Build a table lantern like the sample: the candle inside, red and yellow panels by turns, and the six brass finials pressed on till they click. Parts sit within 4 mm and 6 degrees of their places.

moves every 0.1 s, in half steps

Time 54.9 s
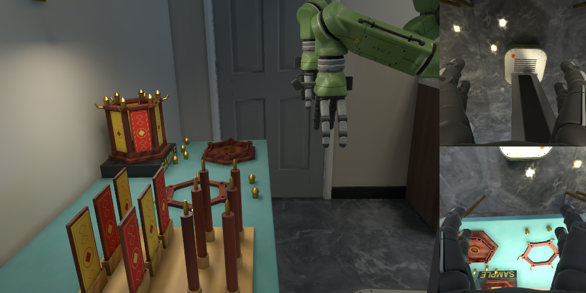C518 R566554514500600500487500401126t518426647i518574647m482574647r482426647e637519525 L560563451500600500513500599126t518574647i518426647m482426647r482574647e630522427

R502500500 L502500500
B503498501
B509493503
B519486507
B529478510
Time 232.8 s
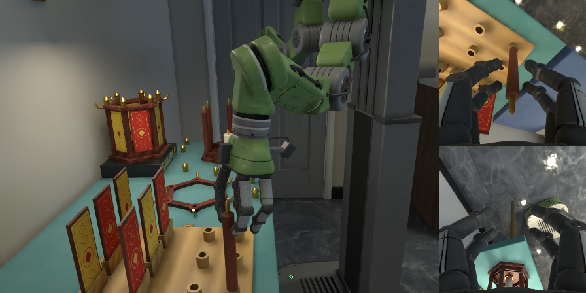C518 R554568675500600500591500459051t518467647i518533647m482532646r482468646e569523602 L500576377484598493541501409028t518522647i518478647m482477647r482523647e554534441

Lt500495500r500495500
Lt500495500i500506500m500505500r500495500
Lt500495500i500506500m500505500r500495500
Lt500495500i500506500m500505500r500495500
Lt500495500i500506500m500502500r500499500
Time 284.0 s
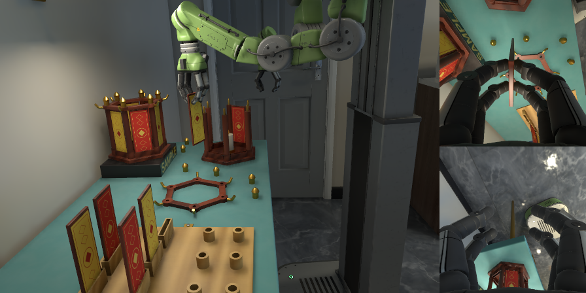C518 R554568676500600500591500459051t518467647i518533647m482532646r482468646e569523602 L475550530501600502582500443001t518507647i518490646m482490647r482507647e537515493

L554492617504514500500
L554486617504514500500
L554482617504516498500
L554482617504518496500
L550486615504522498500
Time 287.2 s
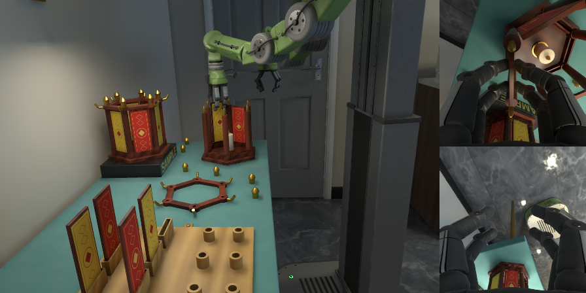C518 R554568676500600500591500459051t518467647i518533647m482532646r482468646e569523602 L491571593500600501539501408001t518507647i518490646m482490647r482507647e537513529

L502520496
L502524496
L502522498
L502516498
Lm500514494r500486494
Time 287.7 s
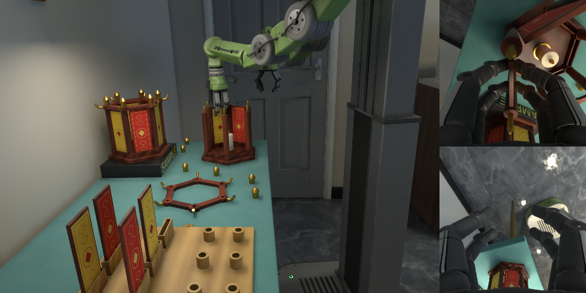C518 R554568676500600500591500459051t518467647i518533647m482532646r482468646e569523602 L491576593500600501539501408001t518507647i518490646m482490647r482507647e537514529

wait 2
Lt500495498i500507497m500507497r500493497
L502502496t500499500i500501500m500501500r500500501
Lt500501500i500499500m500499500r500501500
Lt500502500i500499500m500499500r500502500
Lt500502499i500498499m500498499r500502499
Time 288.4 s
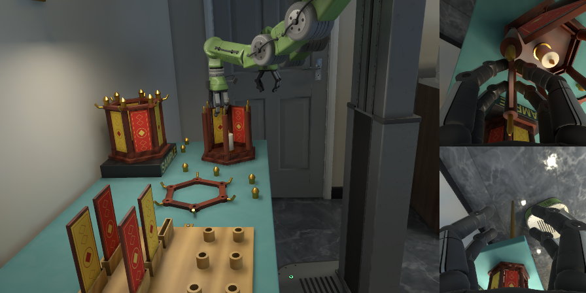C518 R554568676500600500591500459051t518467647i518533647m482532646r482468646e569523602 L492576593499600501539501408005t518509647i518488647m482488647r482509648e537514529

Lt500503500i500497500m500497500r500503500
Lt500509500i500492500m500492500r500509500
Lm500494500r500508499
Li500496500m500496500
Li500499500
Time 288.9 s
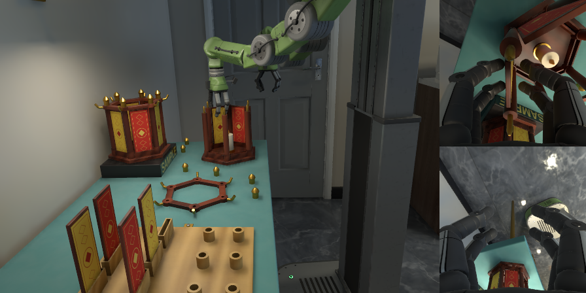C518 R554568676500600500591500459051t518467647i518533647m482532646r482468646e569523602 L492576593499600501539501408021t518518647i518481647m482482647r482517646e537514529

Li500501500r500501500
hold
L502488496
L502472496
L502448498
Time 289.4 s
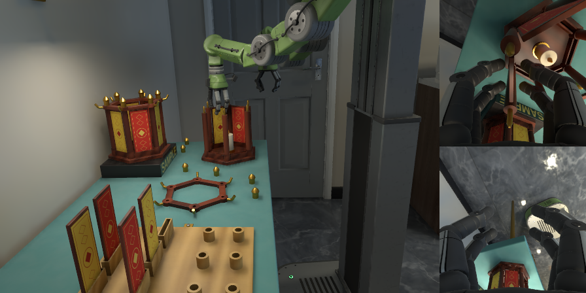C518 R554568676500600500591500459051t518467647i518533647m482532646r482468646e569523602 L491573593499600501539501408020t518518647i518482647m482482647r482518646e537514529

L502424498
L503414490
L501424476500498500500
L497446446500492500500
L493468407498488498500
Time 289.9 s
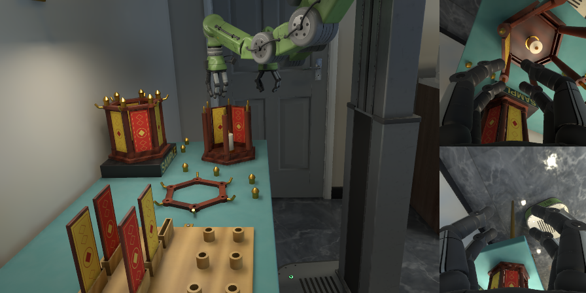C518 R554568676500600500591500459051t518467647i518533647m482532646r482468646e569523602 L491555586499600502542502409020t518518647i518482647m482482647r482518646e537513526

L490488377498484498500
L487498365498482498500
L487502363498482498500
L487502363498482498500
L487508365498482500500
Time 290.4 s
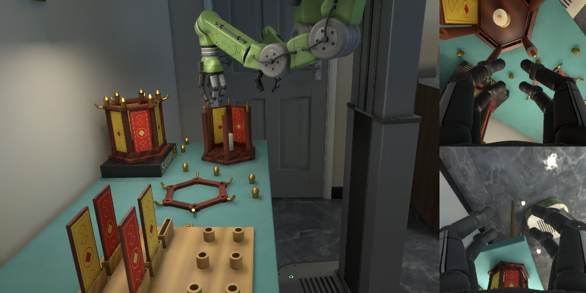C518 R554568675500600500591500459051t518467647i518533647m482532646r482468646e569523602 L487555552499600503556502417020t518518647i518482647m482482647r482518646e541521505

L489518365498482500500
L491530365496482498500
L493536367496482498500
L493542365498482500500
L493544367498482500500
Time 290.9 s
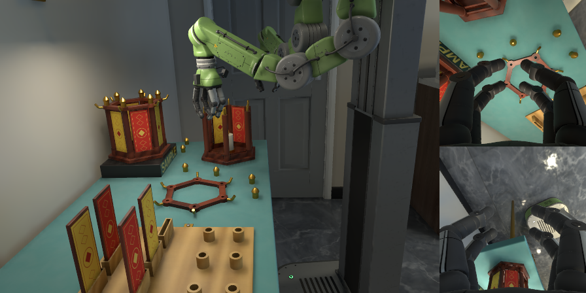C518 R554568676500600500591500459051t518467647i518533647m482532646r482468646e569523602 L485563518499600502568502427020t518518647i518482647m482482647r482518646e549528487

L493542367496482500500
L493540369496482500500
L493540367498482500500
L493540367498482500500
L491538369498482500500
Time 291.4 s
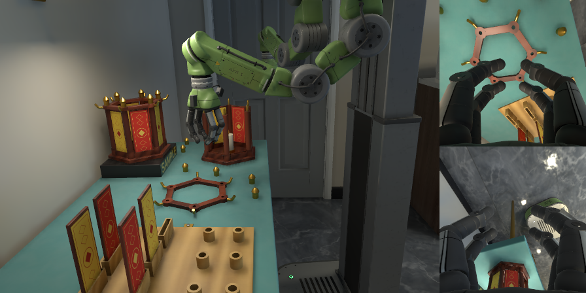C518 R554568676500600500591500459051t518467647i518533647m482532646r482468646e569523602 L482573485500600501579501439020t518518647i518482647m482482647r482518646e555535476

L491540369498482500500
L491538369498482500500
L491538369498482500500
L491536371498482500500
L493534375498484500500
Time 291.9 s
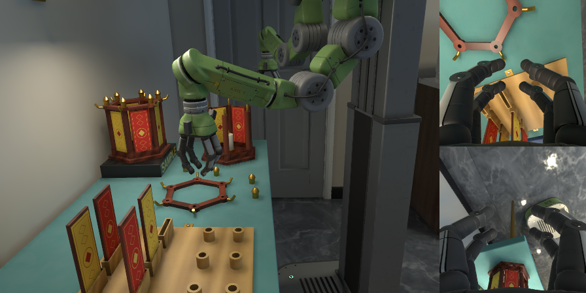C518 R554568676500600500591500459051t518467647i518533647m482532646r482468646e569523602 L480583452500600501588500452020t518518647i518482647m482482647r482518646e553539468

L494528396498486502500
L496520426498490502500
L498512458
hold
hold
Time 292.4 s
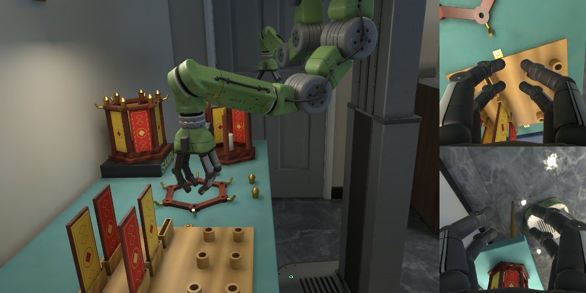C518 R554568675500600500591500459051t518467647i518533647m482532646r482468646e569523602 L478587438500600501590501457020t518518647i518482647m482482647r482518646e550540463

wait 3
L502500500
hold
L502500500
hold
hold
B502504496
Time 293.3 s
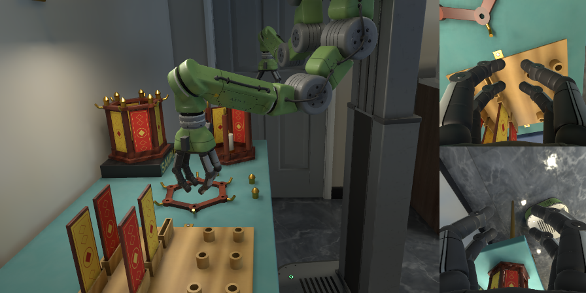C518 R554568676500600500591500459051t518467647i518533647m482532646r482468646e569523602 L478587439500600500590500457020t518518647i518482647m482482647r482518646e550540463

B506516484
B511530469
B514539459
B514538461
B511529471
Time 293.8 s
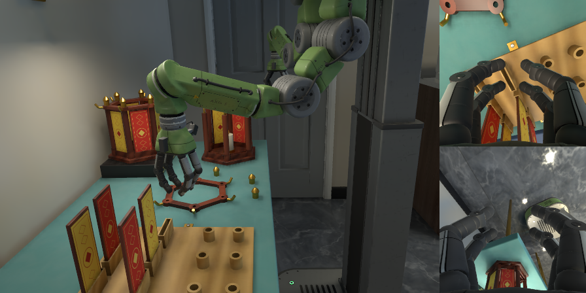C518 R565568664500600500586501450051t518467647i518533647m482532646r482468646e572523589 L465587437500600501586501448020t518518647i518482647m482482647r482518646e539540454

B505514487
hold
hold
hold
hold
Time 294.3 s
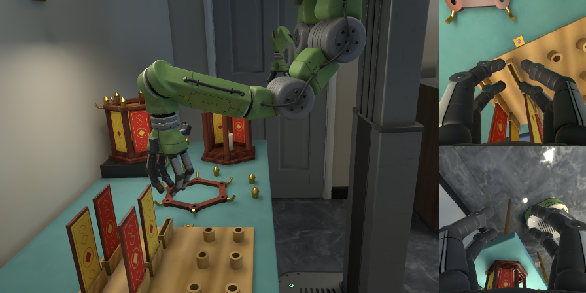C518 R568569664499600500585500448051t518467647i518533647m482532646r482468646e573523588 L463586439499600500584500446020t518518647i518482647m482482647r482518646e537540452

hold
hold
hold
hold
hold
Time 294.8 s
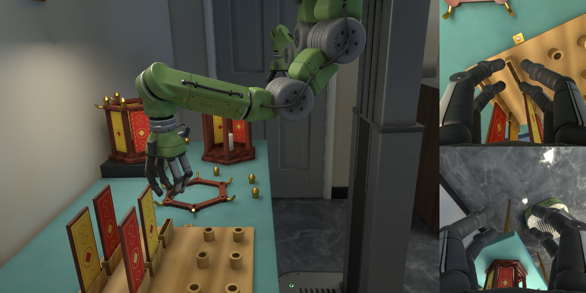C518 R567568661500600501585500448051t518467647i518533647m482532646r482468646e572523587 L462588436500600501584501446020t518518647i518482647m482482647r482518646e536540452

L504494504
L502486494500496500500
L499476482500492500500
L495452464500484500500
L494430452500476500500
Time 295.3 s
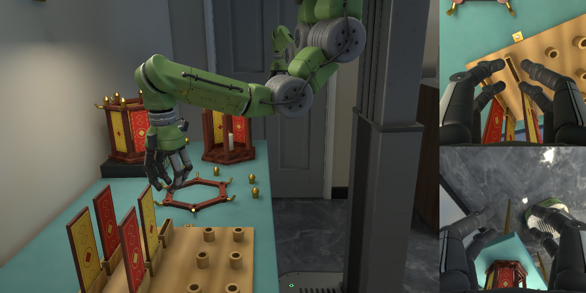C518 R567568662500600500585500448051t518467647i518533647m482532646r482468646e572523587 L462582434500600500587500451020t518518647i518482647m482482647r482518646e535538451

L492412442498472500500
L489412439498470500500
L485426427498470500500
L482448415500470500500
L482466415500472500500
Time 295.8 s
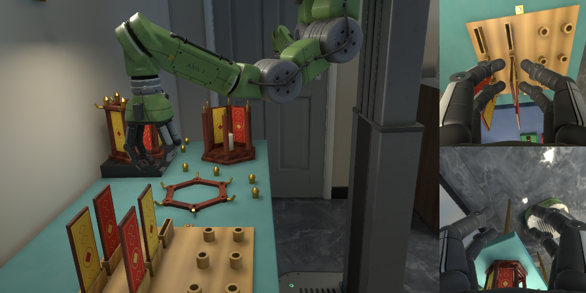C518 R567568662500600500585500448051t518467647i518533647m482532646r482468646e572523587 L458563416499600499597500476020t518518647i518482647m482482647r482518646e525527443

L486478425500476500500
L492500446500484500500
L498520470500490500500
L501522488
L502512498
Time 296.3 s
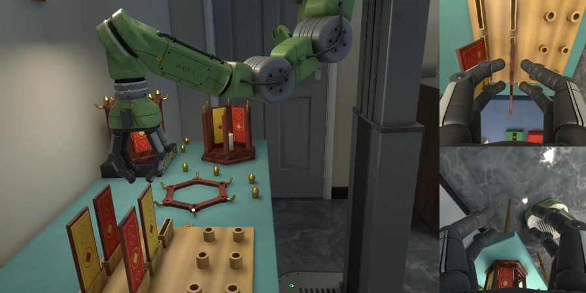C518 R567568662500600500585500448051t518467647i518533647m482532646r482468646e572523587 L455564404500600500599500489020t518518647i518482647m482482647r482518646e521526437

hold
hold
hold
hold
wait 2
L504498498
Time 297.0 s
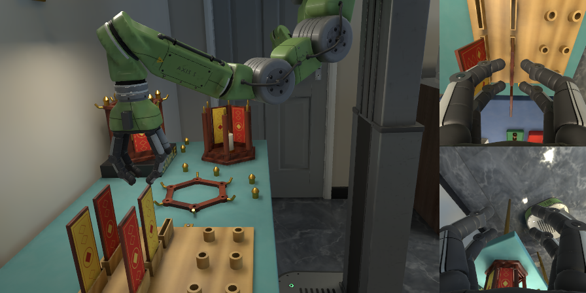C518 R567568662500600500585500448051t518467647i518533647m482532646r482468646e572523587 L455564405500600500599500489020t518518647i518482647m482482647r482518646e521526437

hold
hold
hold
L500512494
L499526492
L499544492
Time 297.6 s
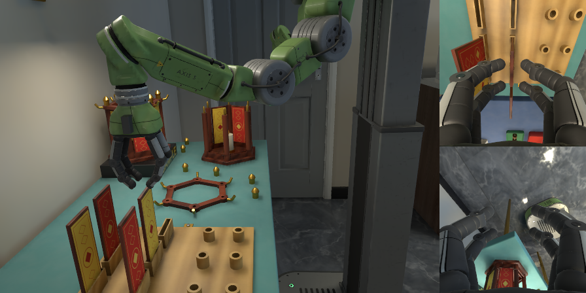C518 R567568662500600500585500448051t518467647i518533647m482532646r482468646e572523587 L455567404500600500599500489020t518518647i518482647m482482647r482518646e521528436

L500554496
L502552498
L502538500
L502520500
hold
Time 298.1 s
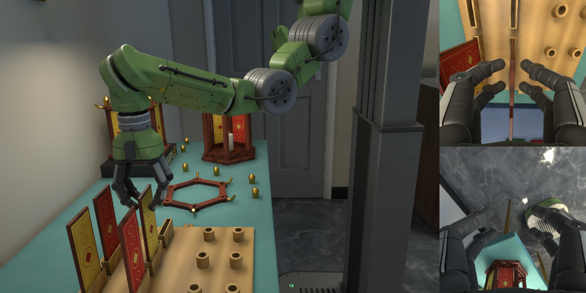C518 R567568662500600500585500448051t518467647i518533647m482532646r482468646e572523587 L455578403500600500599500489020t518518647i518482647m482482647r482518646e522532437

hold
Lt500497500i500503500m500503500r500498500
Lt500495500i500505500m500505500r500495500
Lt500495500i500505500m500505500
Lt500495500i500505500m500505500r500495500
Lt500495500i500505500m500506500r500495500
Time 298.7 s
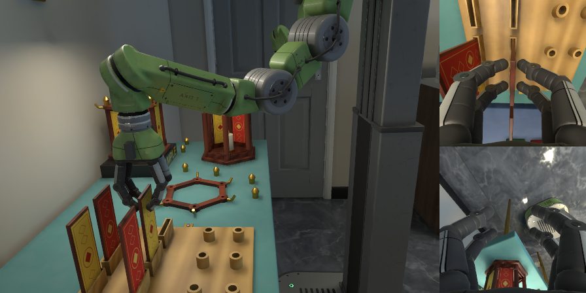C518 R567568662500600500585500448051t518467647i518533647m482532646r482468646e572523587 L455578403500600500599500489010t518512647i518487647m482487647r482513646e522532437

Lt500495500i500505500r500495500
Lt500495500i500505500m500506500r500495500
Lt500499500i500503500m500501500r500495500
Lt500497498i500504498m500504498r500497498
Lt500494496i500509495m500509495r500492496
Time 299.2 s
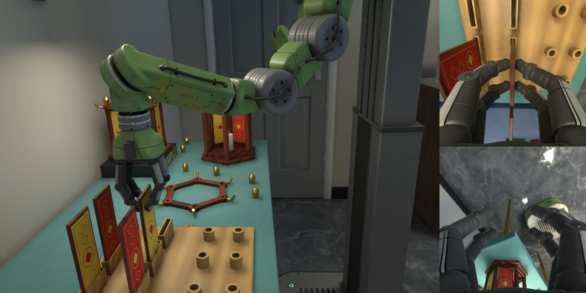C518 R567568662500600500585500448051t518467647i518533647m482532646r482468646e572523587 L455577403500600499599500489004t518509647i518490647m482490647r482509647e522532437

Lt500490495i500514493m500515493r500488494
Lr500487494
hold
L502488500
L502476500
L502460500
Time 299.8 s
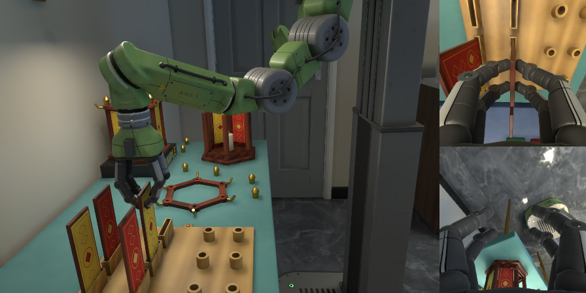C518 R567568662500600500585500448051t518467647i518533647m482532646r482468646e572523587 L455575403500600500599500489001t518508646i518491646m482492646r482509646e522532437

L502448500
L502452500
L502466500
L502484500
hold
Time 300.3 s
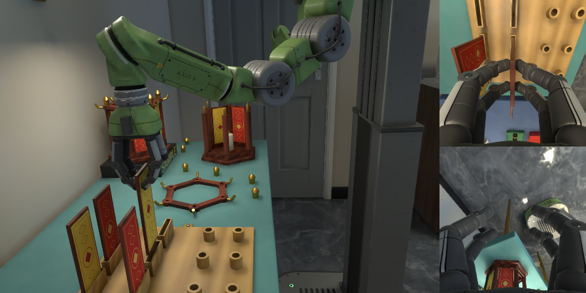C518 R567568662500600500585500448051t518467647i518533647m482532646r482468646e572523587 L455566403500600499599500489001t518508646i518491646m482492646r482509646e521528436

hold
hold
L504486506502504500500
L507474518502510500500
L517474547500526500500
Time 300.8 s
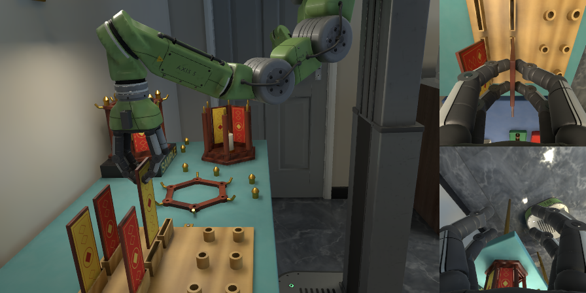C518 R567568662500600500585500448051t518467647i518533647m482532646r482468646e572523587 L456563406500600500599500484001t518508646i518491646m482492646r482509646e521526437

R502500500 L528484578500544500500
L536496604500558500500
L541504619502568498500
L543510625502570498500
L545508623502570498500
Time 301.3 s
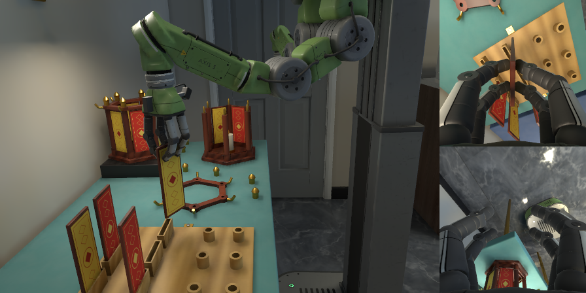C518 R567568662500600500585500448051t518467647i518533647m482532646r482468646e572523587 L465563434500600500576500435001t518508646i518491646m482492646r482509646e533527450

L549506623502570498500
L551502621502568498500
L549500623502566498500
L547500623502566498500
L543502625502564500500
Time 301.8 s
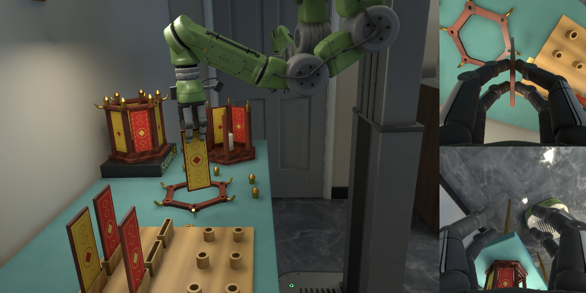C518 R567568662500600500585500448051t518467647i518533647m482532646r482468646e572523587 L477563466501600499526499403001t518508646i518491646m482492646r482509646e548527459

L541504625502562500500
L541504625502562498500
L545504625502562498500
L553504620502562498500
L563502616502564498500
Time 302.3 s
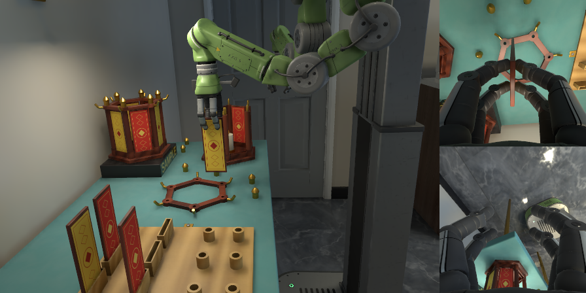C518 R567568662500600500585500448051t518467647i518533647m482532646r482468646e572523587 L489564498501600498471498404001t518508646i518491646m482492646r482509646e552527464

L572498611502566498500
L576490607502566498500
L576484609502566500500
L568478609504566502500
L553472616506566502500
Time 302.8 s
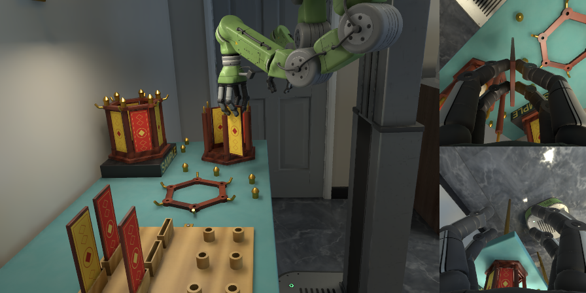C518 R567568662500600500585500448051t518467647i518533647m482532646r482468646e572523587 L507561527500600498423498436001t518508646i518491646m482492646r482509646e553524471

L535468622506566502500
L517468625508564501500
L507472628508562501500
L501478628508560501500
L501492622506558500500
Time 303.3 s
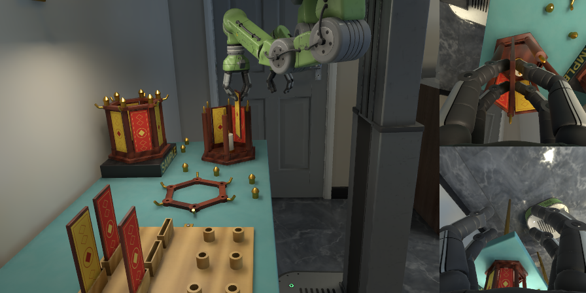C518 R567568662500600500585500448051t518467647i518533647m482532646r482468646e572524587 L510555559499600502401499486001t518508646i518491646m482492646r482509646e546518491

L509520600502550500500
L519546573500540500500
L521564543498526500500
L515564519500512502500
L510546505500504502500
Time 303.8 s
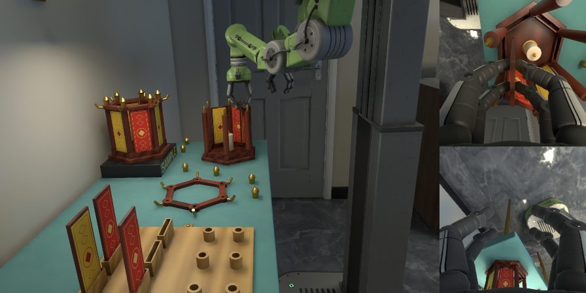C518 R567568662500600500585500448051t518467647i518533647m482532646r482468646e572524587 L513568573500600500401500512001t518508646i518491646m482492646r482509646e544519504

L504520500
hold
L502502498502500500500
L502500498
hold
